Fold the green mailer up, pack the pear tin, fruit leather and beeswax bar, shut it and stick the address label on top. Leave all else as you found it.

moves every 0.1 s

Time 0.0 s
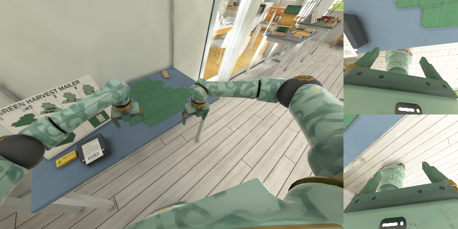C548 R536629356501600499596500528110e595552322 L453619343499600500596500528110e411566284 E483549

hold
B501499501
B503496502
R500500500 L500500500 B505491504
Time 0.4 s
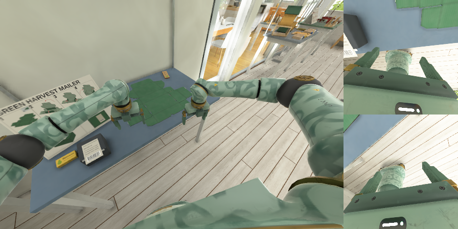C548 R536629356501600500596500528110e596552322 L453618343500600501596500528110e411566284 E483549

L501500500 B508487507
R501500500 B511483510
B513479512
B516475513
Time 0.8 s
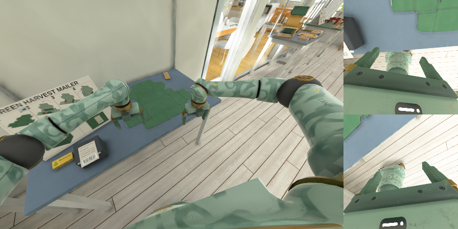C548 R536629356501600499596500528110e595552320 L453619343500600500596500528110e410566283 E483549

B518471515
B520468517
B522466519
B524463520
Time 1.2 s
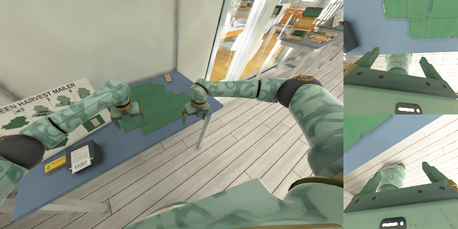C548 R536629356501600499596500528110e595552320 L452619343499600500596500528110e410566283 E483549

B525461521
B526459522
B527458523
B528458523
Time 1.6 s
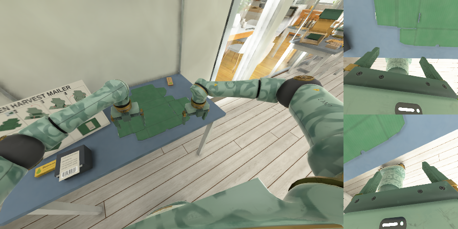C548 R536629356500600499596500528110e594552319 L452619343499600500596500528110e409566283 E483549

B528458523
B527458523
B526458523
B526459522
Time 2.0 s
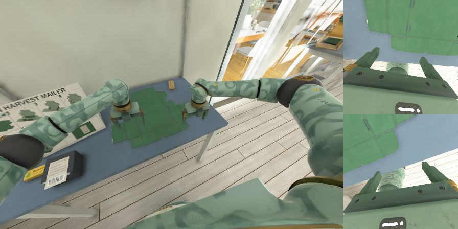C548 R536629356501600499596500528110e594552319 L452619343499600500596500528110e409566283 E483549

B525461521
B524464520
B522466519
B520468517
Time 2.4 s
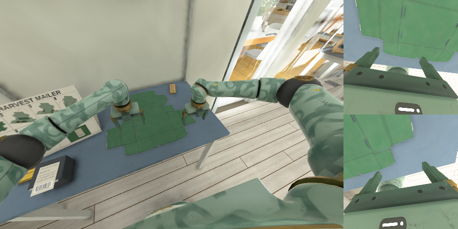C548 R536629355501600499596500528110e595552320 L453619343500600500596500528110e410566283 E483549

B518472515
B516475513
B513479512
B511483510
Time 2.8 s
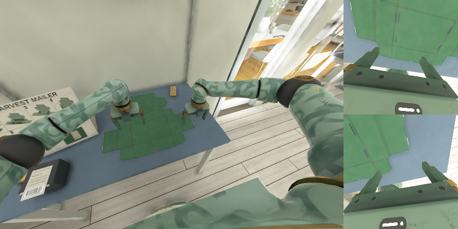C548 R536629355500600499596500528110e595552320 L452619343499600500596501528110e410566283 E483549

B508487507
B505491504
hold
hold
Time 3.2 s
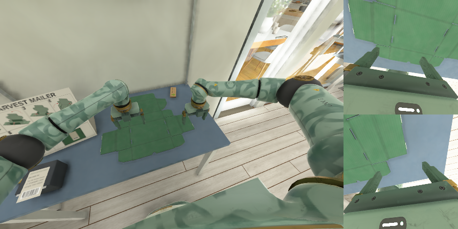C548 R536629355500600499596500528110e595552322 L452619343499600500596501528110e410566283 E483549

hold
hold
hold
hold
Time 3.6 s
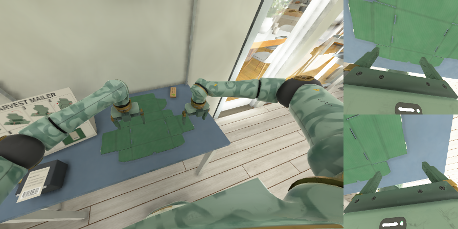C548 R536629356500600499596500528110e595552322 L452619343499600500596500528110e411566284 E483549

hold
hold
R499500499
R497500497499501502500
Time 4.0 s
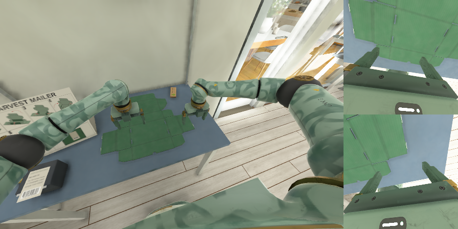C548 R536629355500600499596500528110e595552322 L452619343499600500596500528110e411566284 E483549

R494501494498503504500
R491502491496504505500
R487503489495505507500e501503499
R482503485493508510500e501503499
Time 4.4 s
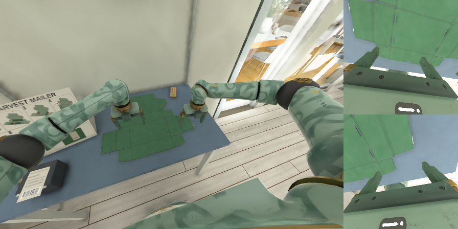C548 R531630352491599494597510521110e596553321 L453619343499600500596500528110e411566284 E483549

R478502482491510512500e503506497
R475500481490512514500e503508496
R472498480488514515500e503509496
R469496479486516517500e505510495
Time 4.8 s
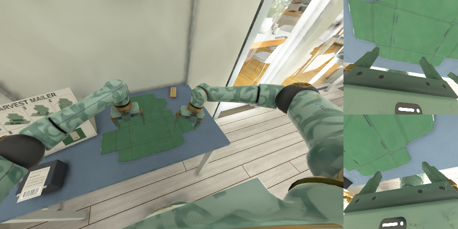C548 R520630344469593482595531499110e596556320 L452619343499600500596500528110e411566284 E483549

R467492479484519518500e505511494
R466487482482522519500e506511493
R465483485479525519500e506512493
R465480488476528519500e506514492
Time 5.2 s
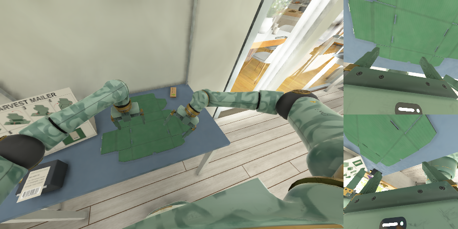C548 R505625337439575475577549459110e598561318 L453619343499600500596500528110e411566284 E483549

R467476494474530519500e507514491
R471473502471532520500e507514490
R476473510468534519500e508514489
R482474519465536518500e508515488
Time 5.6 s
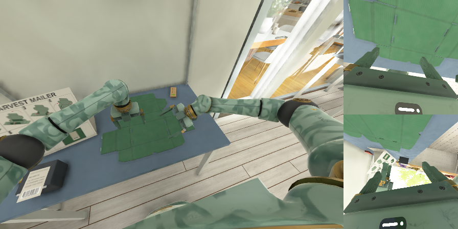C548 R494614339412546485534535413110e601566314 L452618343499600500596500528110e411566284 E483549

R489478526463538517500e508515487
R497484533460539516500e509514486
R506491537457540515500e508514486
R515500540455541514500e508514486
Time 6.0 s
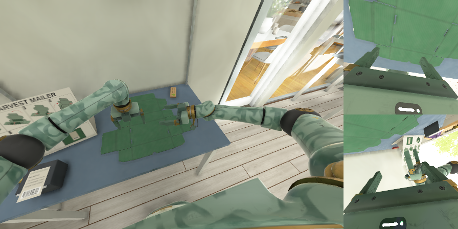C548 R494609353405525518476479405110e604571309 L453619343500600500596500528110e411566284 E483549

R521510541453541514500e507512486
R525519539450541514500
R527526534447542514500
R526530528445542514500e498508497
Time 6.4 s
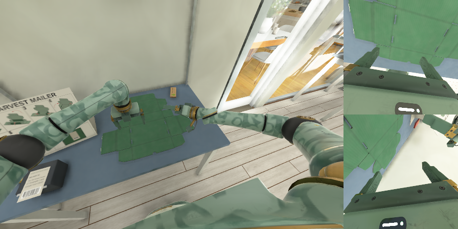C548 R504618368421534551447420471110e606576305 L452619343499600500596500528110e411566284 E483549

R521531521445542515500e493504503
R514529514448540515500e489502508
R508524507453538514500e486501510
R503520501457537513500e484499513
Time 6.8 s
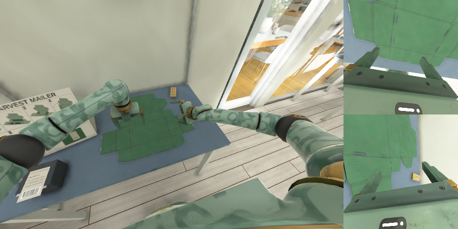C548 R510629373443559557475422557110e602577307 L453619343499600500596500528110e411566284 E483549

R500516497460535511500e483496514
R499513493463534509500e483495514
R498509489466533507500e483493514
R498507486469532505500e483492514
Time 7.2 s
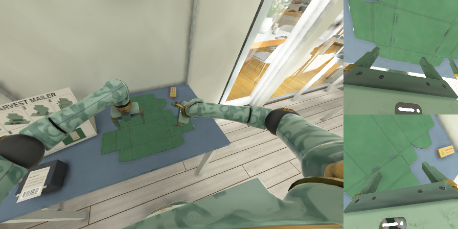C548 R509634370459579545522461589110e595575313 L453619343499600500596500528110e411566284 E483549

R498504485472531503500e483491514
R499502484474529501500e483491513
R500499483477528499500e484491512
R500497482479526497500e484491511
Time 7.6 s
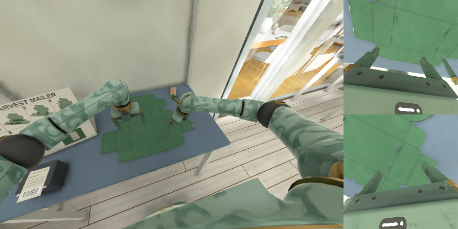C548 R509635363473592528560493580110e589571318 L453619343499600500596500528110e411566284 E483549

R500496483482524496500e485491510
R501495484484523496500e486491509
R502494484486521495500
R502492485488519494500
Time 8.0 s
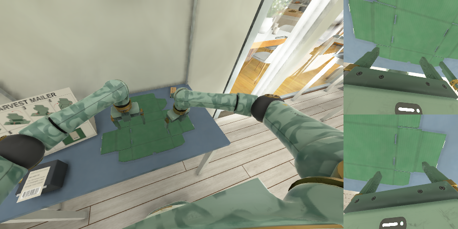C548 R509633357484598515580504559110e583568322 L453619343499600500596500528110e411566284 E483549

R502492487490516494500
R501492489492514495500
R502493490493512495500
R502493492495510495500
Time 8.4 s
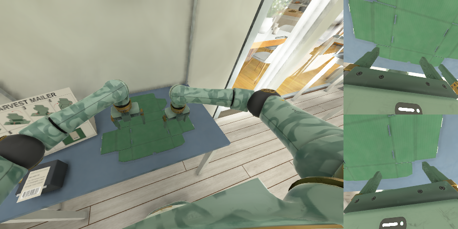C548 R510630352495600504592503538110e579564324 L453619343499600500596500528110e411566284 E483549

R502494493496509496500
R501495495497507497500
R501497496498504497500e496500501
R501498498499502498500
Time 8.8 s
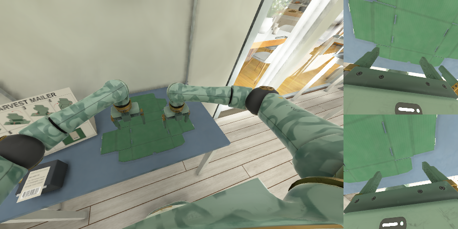C548 R510628350500600501595500530110e577563325 L453619343499600500596500528110e411566284 E483549

hold
R500499499
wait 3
R500499500
Re501502501 L500499499e498501501
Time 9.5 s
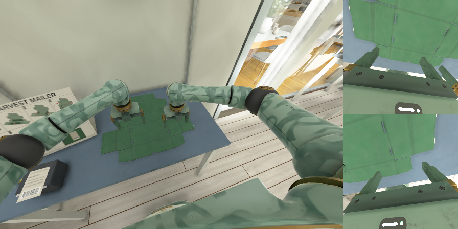C548 R510628350500600500595500530110e577563325 L453618343500600500596500528110e411566284 E483549

Re502504503 L500498499e497503502
R500499499e503506504 Le496505504
R500498500e503506505 Le495506505
Re503507506 L500499500e494507506
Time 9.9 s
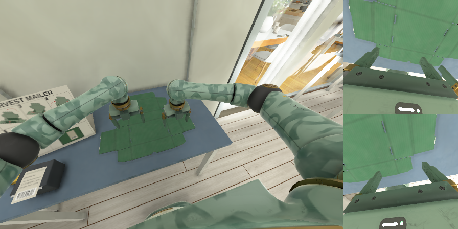C548 R510623348500600500595500530110e578560325 L453613341500600500596500528110e409563283 E483549

Re503508507 Le493508506
Re503509508 Le493508507
Re503509508 Le493508508
R501499499e503509508 Le493508508
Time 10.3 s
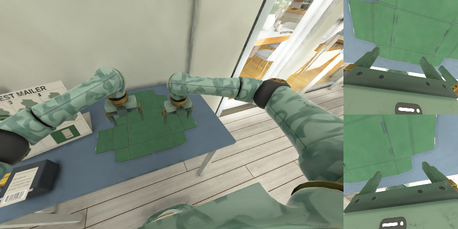C548 R511614345500600501595500530110e581555325 L454604338500600501596500528110e407558283 E483549

Re503509508 Le493508508
Re502509508 Le494507508
R500500500e501508508 Le494506507
R500500500e501507507 L500500500e495506506
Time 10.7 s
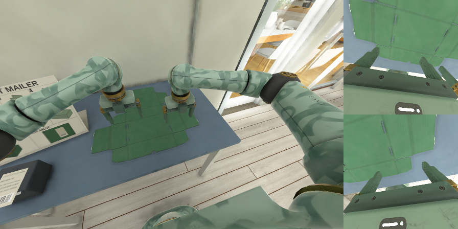C548 R513605341500600501596500530110e583550325 L455595334500600501596500529110e406552283 E483549

Re501506506 Le496505506
R500500499e500505505 Le497504505
R500501499e500504504 L500500499e497503503
Re500503502 L500501499e498502502
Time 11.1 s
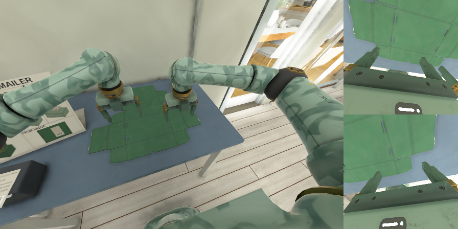C548 R513600339500600501595500530110e584547325 L456590332500600501596500528110e405549282 E483549

Le499501501
hold
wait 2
E507496
E527484
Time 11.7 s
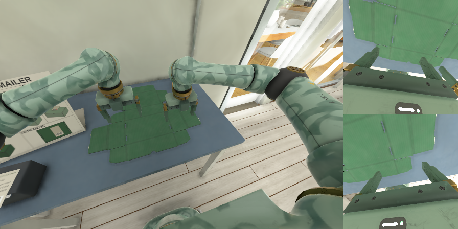C548 R514600339500600500596500529110e584547324 L456590332500600500596500528110e405548283 E484549

E552470
E566461
E558466
hold
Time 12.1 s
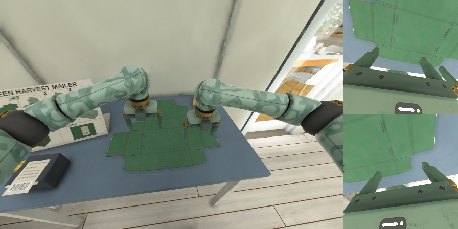C541 R536602332500600500600500507110e602549302 L479592339500600500600500506110e418550302 E497541

hold
hold
hold
hold
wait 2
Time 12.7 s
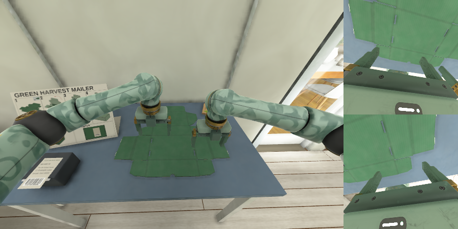C539 R542602330500600500600500501110e606549296 L485593339500600500600500500110e422551306 E500539

R484507516503501500500 L503505493500514500500
R467515532506501500500 L507512486501528501494
R458520539507500500500 L508516483501534501500e504522497
R458520539508500501500 L508515483501534501487e505524496
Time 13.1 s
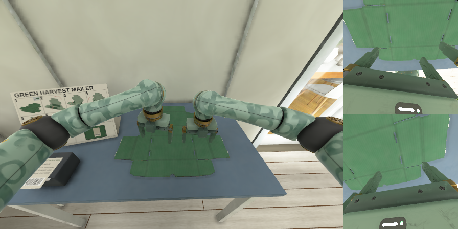C539 R531607340500600506600500500110e594553302 L487597335499600501595501469110e423556306 E500539

R460520538508500501500 L509515483501534501500
R462521536508500501500 L509515483501534500481
R472526526507500501500 L508515483500534500500
R485527514 L508515482500534501493e506522493
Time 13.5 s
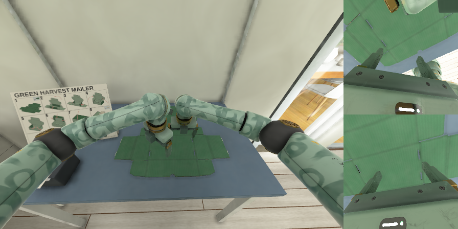C539 R517617355500599515600500500110e576560305 L491604328499600502568502427091e425565304 E500539

R495518506 L510515482501534501500e508524492
R499506501502500500500 L510515483501534501494e508524491
L508517483501534501500e507525490
L508521484501532501492
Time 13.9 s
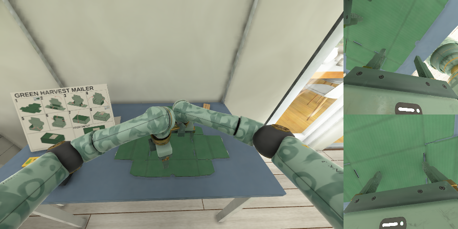C539 R515622356500599517600500500110e574563305 L494611321499600504524504403078e428576300 E500539

R500500500 L507526488501523500500
L504527492500513500500
L501519496500505500500
L500507498
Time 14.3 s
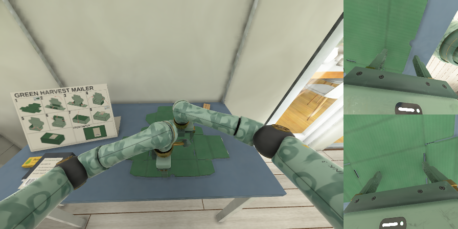C539 R515622356500599517600500500110e574563305 L496621317500600504500504400070e430586294 E500539

hold
L500499499500500500500
R500501500 L500501500
R500510500 L501511499e504512492
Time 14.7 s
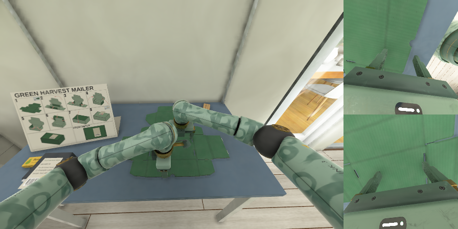C539 R515622356500598517600500500110e574563305 L496621317500600504500504400070e430586294 E500539

R500518499 L502521498
R500518498 L502517498
R500512500
R500506500
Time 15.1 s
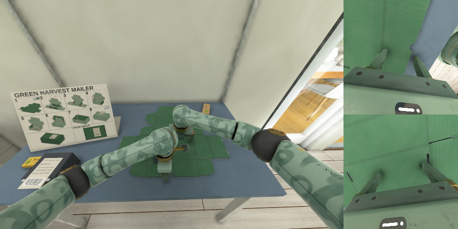C539 R515628356500599517600500500110e573567304 L497627317500600504500504400070e431591290 E500539

hold
hold
R500502499
R500504499
R500507499
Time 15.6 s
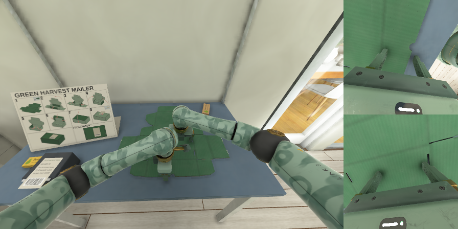C539 R515629356500598517600500500110e573567304 L497627317500600504500504400070e431591291 E500539

R500510499
R500512499
R500513499
hold
R500514499
hold
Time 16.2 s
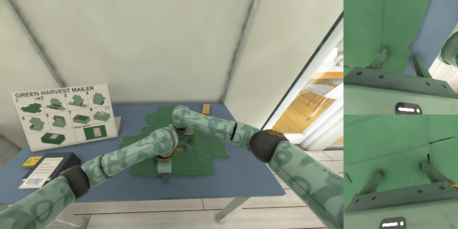C538 R515629357500598518600500500110e572567305 L497627317500600505500505400070e431591291 E500539

hold
L500503502
L500506503
L500507503
L500505502
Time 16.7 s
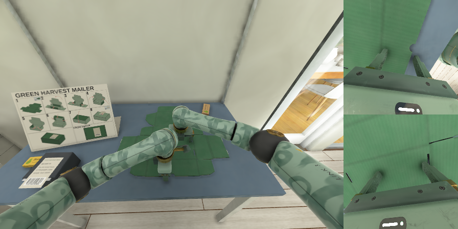C539 R515629357500598518600500500110e572567305 L497629318500600504500504400070e432592290 E500539

hold
hold
L500501505501500500500
L500500508502500500500
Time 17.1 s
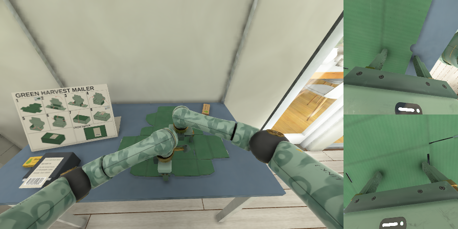C538 R515629357500598518600500500110e572567305 L497629319499600505500505400070e432592291 E500539

L500500511
L500500511
L500500508
hold
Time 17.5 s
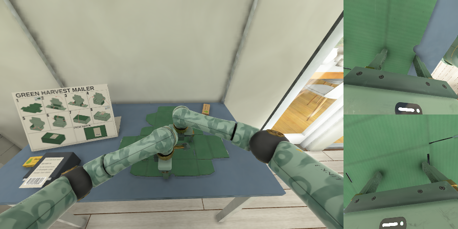C538 R515629357500598518600500500110e572567305 L497629320500600504500504400072e432592291 E500539

hold
L500492507503500500500
L500485508504500500500
L500481509504500500500e499491507
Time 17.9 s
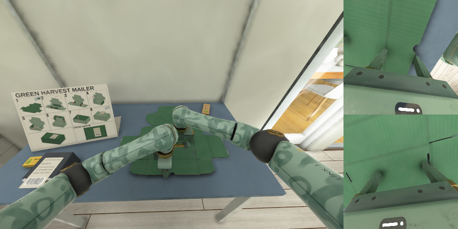C539 R515629357500598518600500500110e572567305 L497625321499600506499506400071e432590292 E500539

R500501501500500500500 L500505501499500500500e501503498
hold
hold
hold
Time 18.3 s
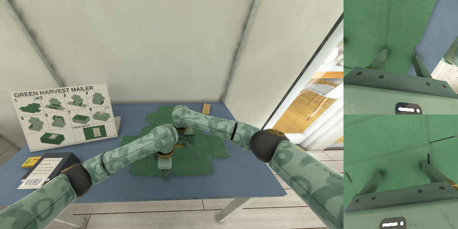C539 R515629357501598518600500500110e573567304 L497627320499600505499505400070e432590291 E500539

hold
hold
R501502500
R501505500
R501508500
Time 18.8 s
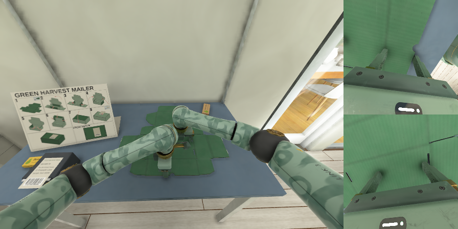C539 R515629357500598519600500500110e572567304 L497627320499600505499505400070e432590292 E500539

R501510500
R501512500
R501513500
hold
hold
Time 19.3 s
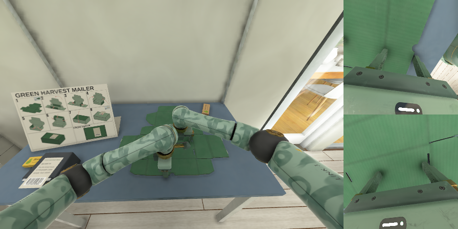C539 R515629358500598519600500500110e572567305 L497627321499600505499505400070e432591292 E500539

L500500496
L500499493500500499500
L500500495
hold
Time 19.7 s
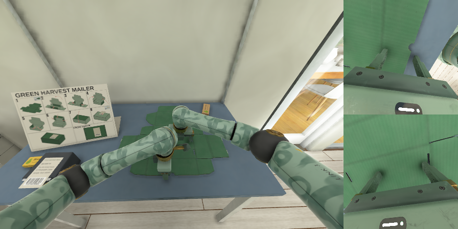C538 R515629358500598519600500500110e572567305 L497627318500600505499505400070e431591291 E500539

hold
L500500501
L500501501
L499504502
L499507503
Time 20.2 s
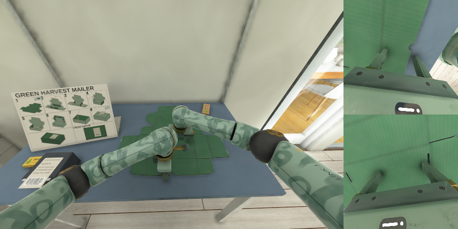C539 R515629357500598519600500500110e572567305 L497628318500600505500505400070e431591291 E500539

L500507502
L500505502
hold
hold
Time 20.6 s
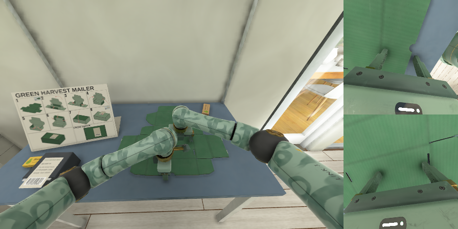C538 R515629358500598519600500500110e572567305 L497629319500600504499504400070e431592291 E500539

L500501505501500500500
L500500508502500500500
L500500511
L500500511
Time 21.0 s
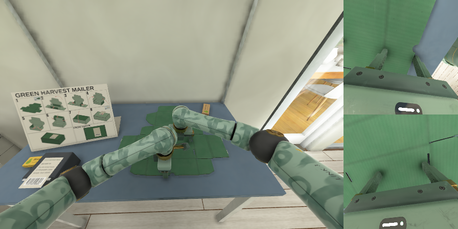C538 R515629358500598519600500500110e572567305 L497629321500600506499506400071e432592291 E500539

hold
L500500506
hold
hold
L501492506503500500500
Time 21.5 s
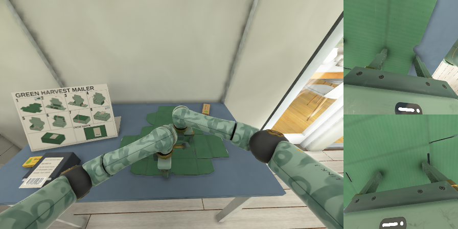C538 R515629358500598519600500500110e572567305 L497629321500600505499505400071e432591291 E500539

L501485507504500500500
L500481509504499500500
R501514499 L500481511e501489508
L500481513
